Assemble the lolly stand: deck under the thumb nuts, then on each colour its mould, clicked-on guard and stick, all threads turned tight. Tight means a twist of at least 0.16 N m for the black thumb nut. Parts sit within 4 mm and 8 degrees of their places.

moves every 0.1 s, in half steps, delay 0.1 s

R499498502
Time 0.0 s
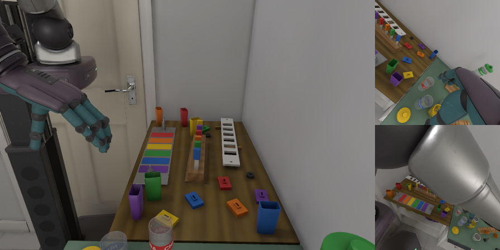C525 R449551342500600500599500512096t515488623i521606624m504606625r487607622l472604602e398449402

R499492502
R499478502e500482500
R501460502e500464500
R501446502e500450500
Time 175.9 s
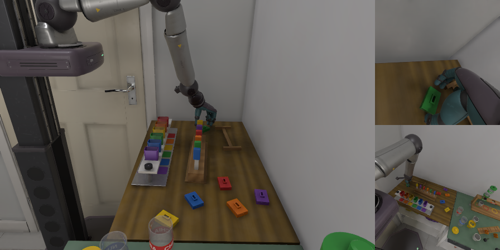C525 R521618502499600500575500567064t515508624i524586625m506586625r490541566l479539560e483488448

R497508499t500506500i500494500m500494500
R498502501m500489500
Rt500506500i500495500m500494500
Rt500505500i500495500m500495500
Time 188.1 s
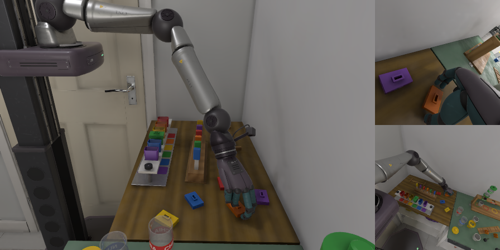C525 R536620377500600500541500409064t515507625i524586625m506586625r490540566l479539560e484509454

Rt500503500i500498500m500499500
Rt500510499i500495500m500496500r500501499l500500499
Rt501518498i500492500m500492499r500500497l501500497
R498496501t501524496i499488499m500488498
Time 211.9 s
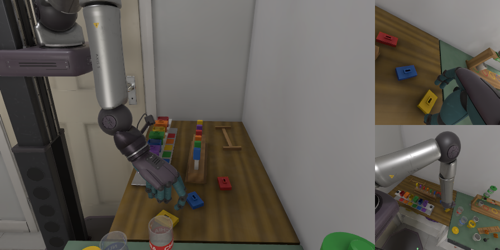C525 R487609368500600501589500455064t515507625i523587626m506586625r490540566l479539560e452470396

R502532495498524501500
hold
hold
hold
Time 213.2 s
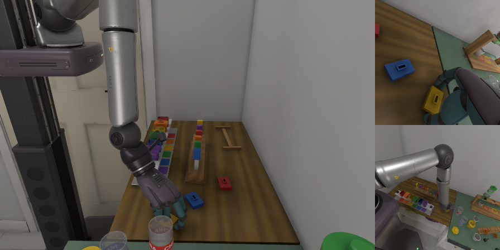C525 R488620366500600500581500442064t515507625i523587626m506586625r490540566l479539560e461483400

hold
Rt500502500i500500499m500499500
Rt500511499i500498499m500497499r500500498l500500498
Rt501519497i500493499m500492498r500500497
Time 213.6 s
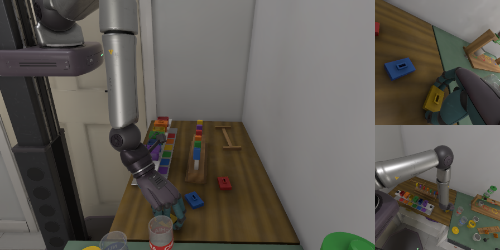C525 R488620366500600500581500442053t515513625i523581625m506580625r490540566l479539560e461483400

Rt501524495i499489499m500488497l501500497
R499490503t501521496r500500497
R497470503t501523495i499488498m499486497r500500497l501501497
R496442517r500500497
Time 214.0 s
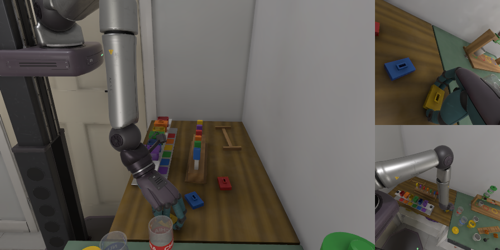C525 R488620366500600500581500442048t515517624i523580625m507579625r490540563l479539557e461483400

R493414537r500500497l500500498
R488404567500496500500i499489499m500487497r500501497l500500498
R485406594500492500500
R482418612500486500500r500501498l500501498
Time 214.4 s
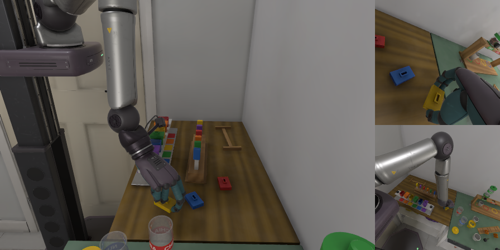C525 R487607372500600499582499442048t515516624i523579625m506579625r490540559l479540554e461470405

R480432624501478502500
R480444630501470502500e507440566
R479454633501464502500r499501499l500501499e505450562
R478460635502460499500e506460560
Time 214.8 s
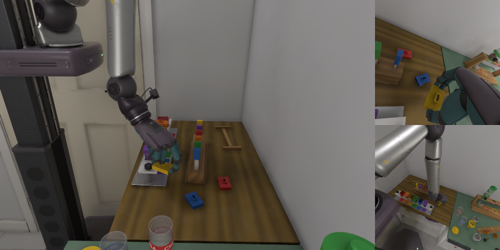C525 R484594393500600499588500453048t515516624i523579625m506579625r490541557l479541552e462456417

R477466638502460499500e505466558
R477470640502460499500r500501499
R477476640500462500500
R477482640500468500500
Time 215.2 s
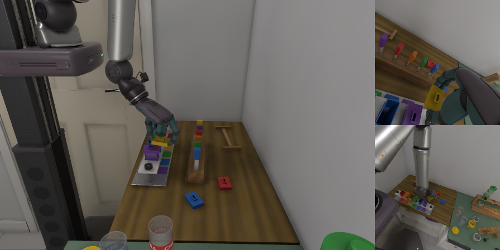C525 R480588417500600499597500475048t515516624i523579625m506579625r490542556l478542551e463449428

R477486640500476500500
R477492638503486501500
R477496634
R478506614
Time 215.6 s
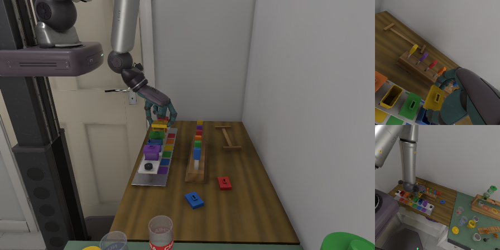C525 R477585443500600499600500492048t515516624i523579625m506579625r490542556l478542551e467448444

R483516584
R491518549
R495512521
hold
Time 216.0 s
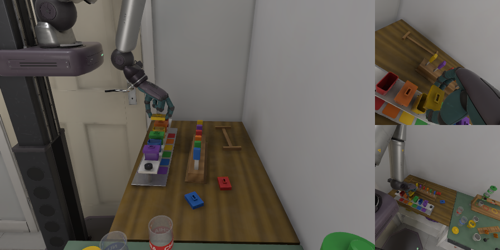C525 R474587460500600500600500492048t515516624i523579625m506579625r490542556l478542551e471451458

R497500499
hold
hold
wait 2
R499498496
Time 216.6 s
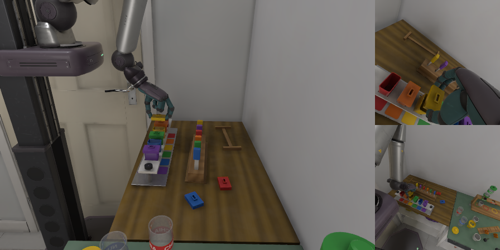C525 R474587460500600500600500492048t515516624i523579625m506579625r490542556l478542551e471452458

hold
hold
hold
R501524502490496506500
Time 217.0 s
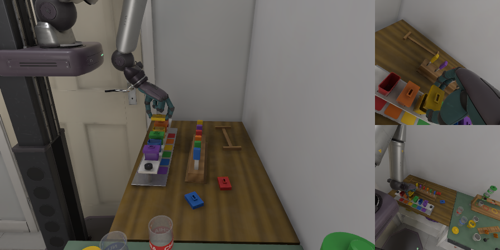C525 R474587460500600500600500492048t515516624i523579625m506579625r490542556l478542551e471452458

R502546506479494512500
R503552507476494516500
R502540506481498512500
R498524501490500506500
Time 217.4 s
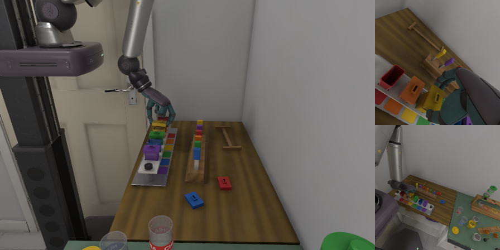C525 R474595461492599488600507495048t515516624i523579625m506579625r490542556l478542551e473457469

R497512497
R493504494
R493502492
R490504491505500496500
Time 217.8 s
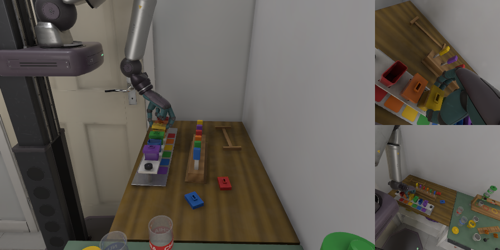C525 R474597460491599486600508494048t515516624i523579625m506579625r490542556l478542551e474459470

R493506492512500493500
R493508492521498488500
R493506492524500484500
R493504494518500486500
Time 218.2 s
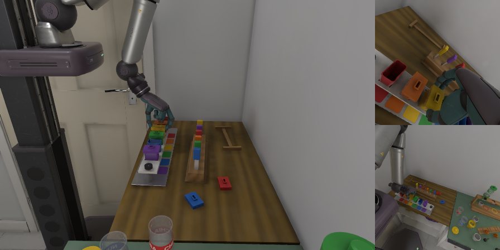C525 R473598460496600494600503496048t515516624i523579625m506579625r490542556l478542551e476462464

hold
hold
hold
R500502500
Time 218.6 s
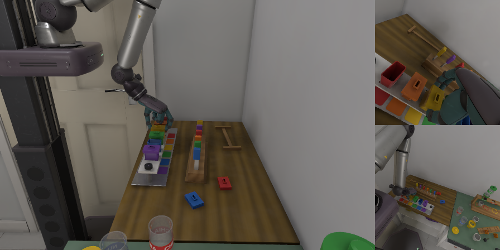C525 R473599459501600500600499495048t515516624i523579625m506579625r490542556l478542551e478467457

R503504501t501517497i500491499m500490498
Rt500506500i500497500m500497500
Rt500499500i500501500m500501500
R497502499t500497500i500503500m500503500
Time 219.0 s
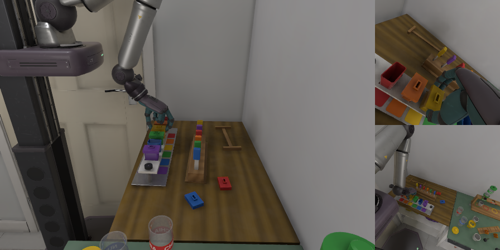C525 R473599460501600500600499495050t515515625i524580625m506580625r490542556l478542551e479467458

Rt500496500i500505500m500505500
Rt500494500i500506500m500505500r500500503l500499501
Rt500496500i500502500m500502500r500499504l501498505
Rr500498507l500499504
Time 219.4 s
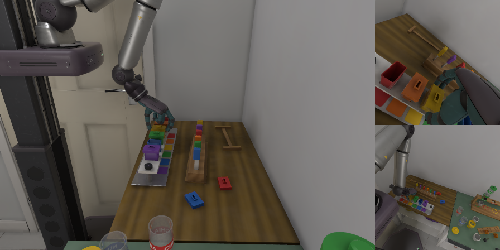C525 R473599460501600500600499495060t515510624i524585625m506585625r490542558l478541552e479467458

R497496499r500499504l500499503
R499482498t500501500r500501503l500500502
R501468497t500506500i500494500m500494500r500500504l501499504
R501470497t500512500i500488500m500488500
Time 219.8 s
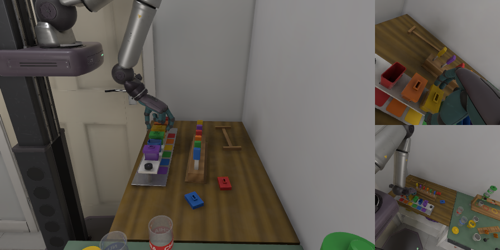C525 R473598460501600500600499495060t515509624i524584625m506584625r490541563l478540557e478467458

R501484497t500512500i500488500m500488500r500499502
R501498497t500501500i500499500m500499500
R501504497t500508499i500496500m500496499r500500498l500500499
Rt500503500m500497500r500499500l501500500
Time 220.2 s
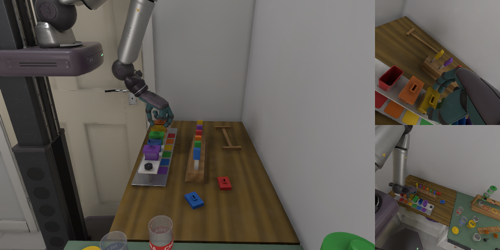C525 R474595459501600500600499495041t515519625i524574625m506574625r490541566l479539559e476462458

Rl500500501
Rt500505499i500497499m500497499l501500500
Rt501512497i499494498m500494498r500500497l500500498
Rt500503500i500498500m500498500r500501500l500500499
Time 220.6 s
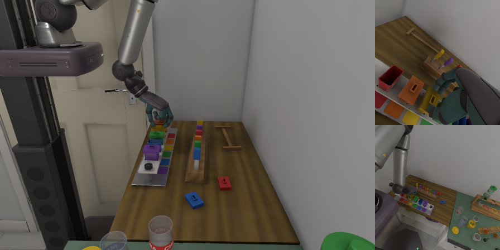C525 R474596459501600500600499495029t515526624i524569625m506569625r490540566l479539559e477462457

Rt500507499i500496500m500496500r500501499l500501499
Rt499498501i500502501m500500501r500500501l500500501
R497504499t499495501i500502501m500502501r500500501
R497514499t499492502
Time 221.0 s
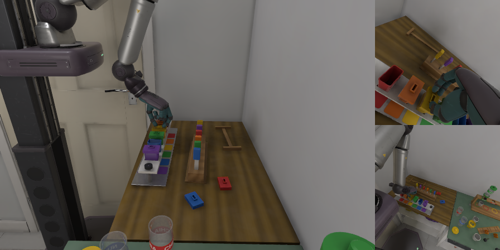C525 R474596459501600500600499495021t515531623i523567625m506566625r490540565l479539559e477463457

R497522499
R497526499
R497530499499500503500t500496501
hold
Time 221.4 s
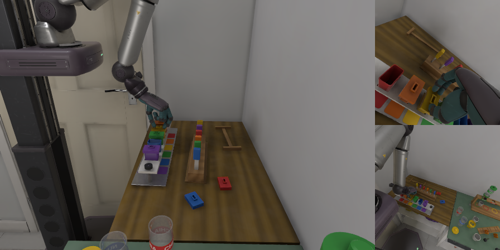C525 R474596459501600500600499495026t515527624i523567625m506568625r490540566l479539559e477464457

Rt500495501i501502500
hold
Rm500502501
Ri501502501
R497520499t500489501i501508501m500508501
R497508499t500488501i501509501m499509501
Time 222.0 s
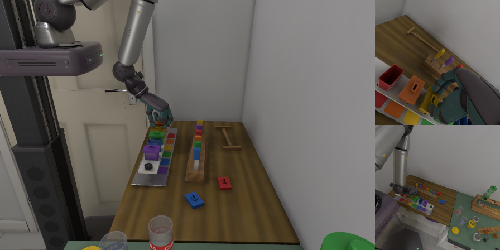C525 R474597459500600500600500495026t515526624i523567625m507567625r490540566l479539559e477463457

R498492494500502500500t501478501i501519501m499519501
R500476489500506500500t501470500i501527500m499524500
R511464463499518498500i500516500m500515500
R526462430499536498500t499497500i499502500m501502500
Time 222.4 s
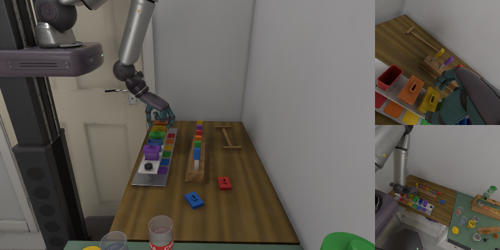C525 R474595458499600500600501493072t516502624i525590625m505589625r490540566l479539559e475459456

R540470399499556498500t499507500i499495500m501495500
R548480382500570500500t499509500
R551488377500578500500t500505500i500498500
R551494377500582500500
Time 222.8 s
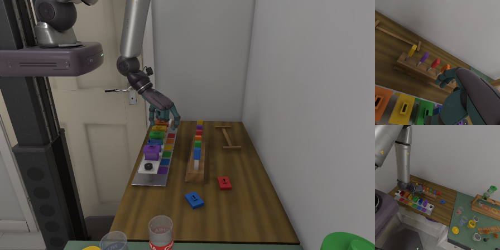C525 R482590441500600500591500459066t515506624i524587625m506587625r490540566l479539559e470451450

R551502379499582498500
R552508375500580500500
R554516374500568500500
R555522371500548500500
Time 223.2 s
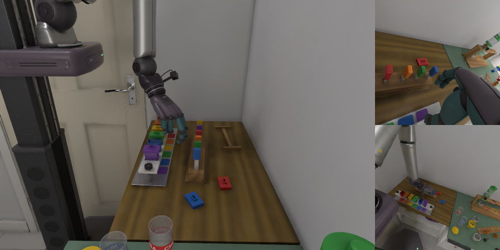C525 R490590421500600500565500424064t515507624i524587625m506587625r490540566l479539559e470451450

R554534374497528499500
R550548375
R544566388
R538582404500502500500
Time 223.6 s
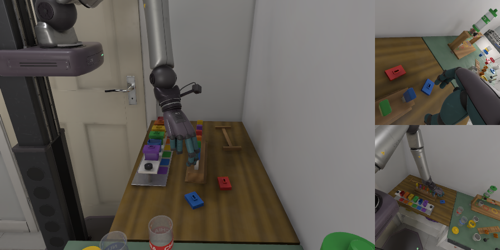C525 R500596399500600500546500411064t515507624i524587625m506587625r490540566l479539559e475460446

R527588432
R515578462
R505554485
hold
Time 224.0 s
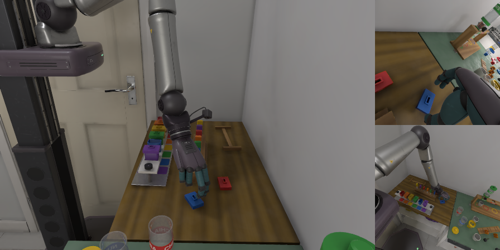C525 R506612384500600500545501411064t515507624i524587625m506587625r490540566l479539559e479478435

R497508499
hold
R498500501
hold
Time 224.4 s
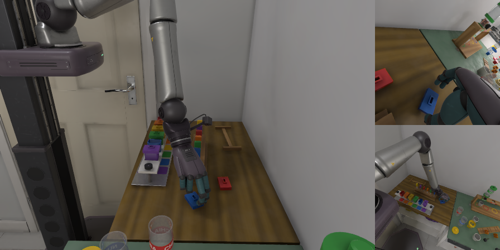C525 R506614384500600500545500411064t515507624i524587625m506587625r490540566l479539559e479480434

hold
hold
R496498501
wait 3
R498510501
R500522500
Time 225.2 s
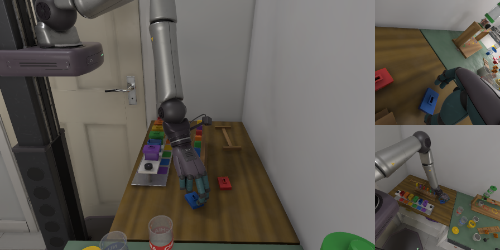C525 R506614384500600500545500411064t515507624i524587625m506587625r490540566l479539559e479480434

R498530501
R498530501
R498520501
R498512501t500506500i500494500m500494500
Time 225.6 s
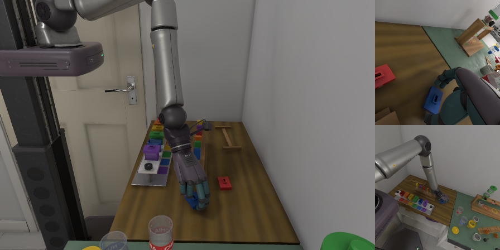C525 R506619384500600500545500411064t515507624i524587625m506587625r490540566l479539559e480484434

Rt500502500i500499500m500499500
Rt500510500i500496500m500496500r500500499l500500499
Rt501518498i499492499m500492499r500500497l501500497
Rt502524496i499488499m500488498
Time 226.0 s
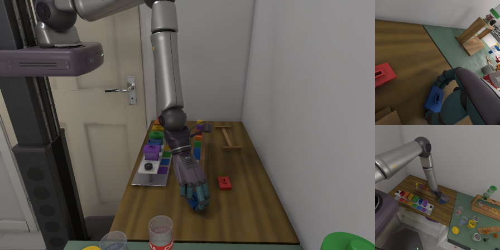C525 R506620384500600500545500411050t515516624i524581625m506582625r490540565l479539558e480485434

Rt501520496i499488499m500489498r500500497l501501497
R497494499500498500500t501521496i499487499m499487498r500500497l501501498
R496476501500494500500l500500498
R493452505499490498500r500500497l500500498
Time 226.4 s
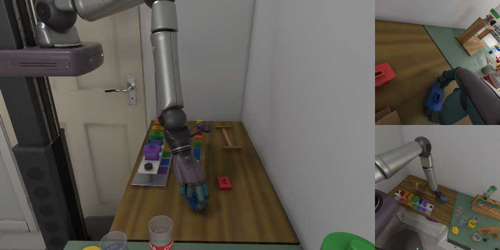C525 R506620384500600500546500411048t515517624i523580625m506580625r490540561l479540555e480485434

R484418519499476498500l500500498
R471392537500462500500t501522495r500501497l500501498
R456384562500448500500
R441394585500440500500
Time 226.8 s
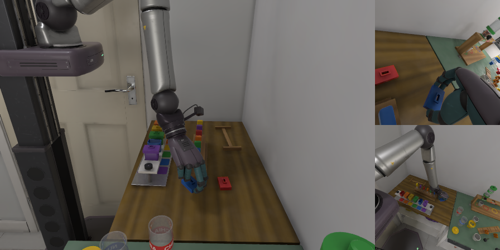C525 R502602390500600499563499422048t515517624i523580625m506580625r490541558l479540552e472465427

R429412603500434500500r499501499l500501499
R422428614503430501500
R416444621503430501500
R415458623503432501500r500501499e453456480
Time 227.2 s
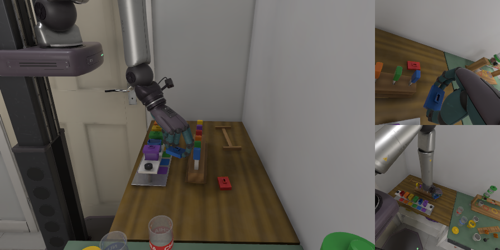C525 R489588409500600499589500455048t515517624i523580625m506580625r490542557l478541551e460449422

R413472624502438499500
R417486618502446499500
R434504595502460499500
R454518563501474502500
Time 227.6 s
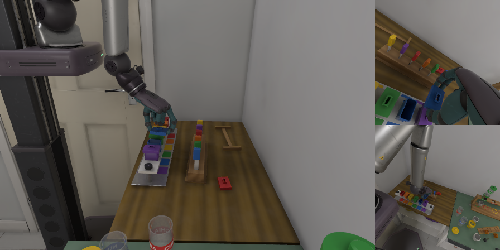C525 R476585428501600499599499485048t515517624i523580625m506580625r490542556l478541551e457446421

R476518531
hold
hold
R496500501502500499500
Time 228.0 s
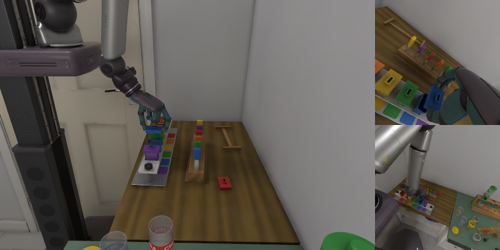C525 R472587434500600499600500493048t515517624i523580625m506580625r490542556l478541551e460450422

hold
hold
R500524506488498507500
R502546510477496513500
